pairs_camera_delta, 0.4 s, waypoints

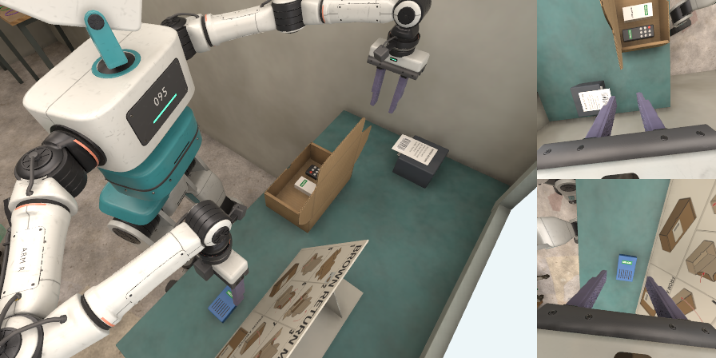R -105 247 716, -1 67 74, 77 48 -42, 84. L 321 -210 864, 7 58 81, -77 -48 41, 44. Base. Camera 826, -7 -58 -81

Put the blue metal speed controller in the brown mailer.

R: position x=-4 y=+65 z=+70 rotation rx=+0.0 ry=+0.2 rz=+0.5 grip=-4 | L: position x=+0 y=+0 z=+0 | base forward=+0 left=+0 turn_left=+0.0
